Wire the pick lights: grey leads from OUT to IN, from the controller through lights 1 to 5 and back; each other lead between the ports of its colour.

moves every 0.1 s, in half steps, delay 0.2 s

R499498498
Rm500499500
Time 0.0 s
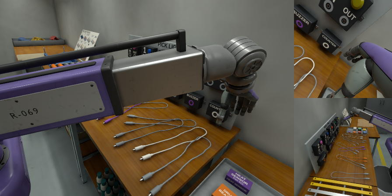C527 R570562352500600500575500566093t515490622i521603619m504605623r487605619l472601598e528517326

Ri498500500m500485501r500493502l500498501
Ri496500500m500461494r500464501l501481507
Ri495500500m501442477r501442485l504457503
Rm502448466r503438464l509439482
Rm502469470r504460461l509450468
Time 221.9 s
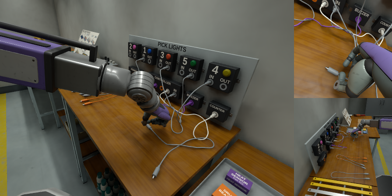C527 R510589370480596518585508552002t518532603i518563604m506536586r492532578l482532570e474535343

R497530502i500502501m500500501
R498524501t500497502r500500501l500501502
R500514500
hold
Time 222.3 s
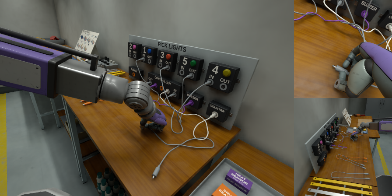C527 R509596372480596518585509551001t518533604i519562604m506536587r492531578l482532570e473540344

R497506499t500503500i500498501
Rt500505500i500497501
hold
Rt500501500i499501501
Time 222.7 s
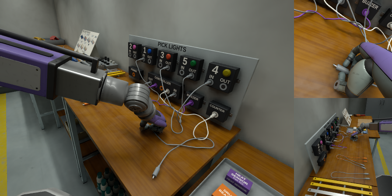C527 R509597372480596518585508551000t518533604i519560603m506536587r492531579l482532571e473541344

R500506500t501510495i501492496m500499498r500500497l501500498
Rt503520488i504483489m500498496r500499496l501499496
Rt503526482i505478483m500498496r500499496l502499496
Rm500498496r500499496l502499496
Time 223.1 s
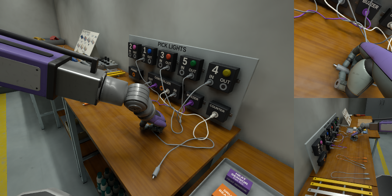C527 R509597372480596518585508551000t518536603i519558602m506535586r492531577l482532570e473541344

Rt503526482i505479483m500498496r500499496l502500496
Rm500498496r500499496l501499496
Rm500499496r500499496l501499496
Rm500499496r500499496l500499496
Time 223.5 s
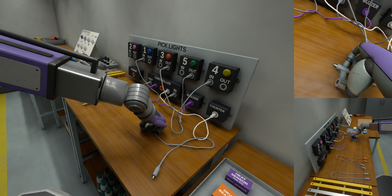C527 R509597372480596518585509551000t518537603i519557602m506533581r492530573l484531564e473541344

Rm500499496r500499496
Ri505478482m500499496r500499496l500500498
Rm500499496r500499496l501501498
hold
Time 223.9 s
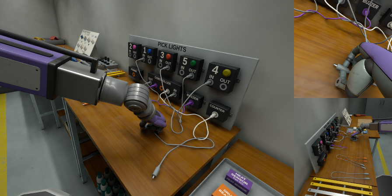C527 R509597372480596518585508551000t518537603i519557602m507532576r492528569l483530560e473541344

Rm500500497r500500497l500501498
R500502500
R500486500
R502466499500502500500t504525481m500501498r500501498
R504438499503514501500t504524481i505479483r500501498
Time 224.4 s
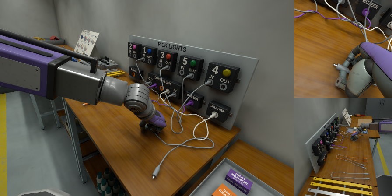C527 R509597372480596518585509551000t518537604i519557602m507531572r492528565l483531556e473540344

R504418499506528501500t505520484i504483487m500501498r500500497l500500499
R507400500506542501500t504516488i503487491m500500498r500500496l500500498
R511392502506552501500t503514490i502489493r500500497
R513392508507558500500t503517488i503487492r499500499l501500501
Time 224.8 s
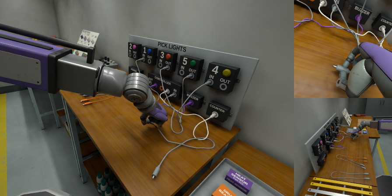C527 R510585372482596522591508541000t517537605i519557602m507532569r492528564l483531556e470529345

R515394519509562499500t503519485i504484489m500500501
R517404532509562496500t504522483i504482486l501500502
R519418550509562496500t504524480i505480484
R521436568510562493500t505526478i506479482r500501500
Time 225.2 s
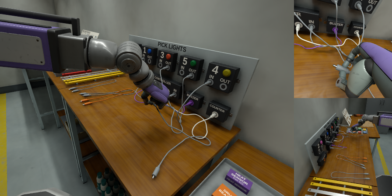C527 R513564374492594532600507504000t517537605i519557603m507532569r492528563l483531555e464513352

R526452581510564493500
R530470588509564492500i505479483
R537482591508562490500
R544490586505558489500
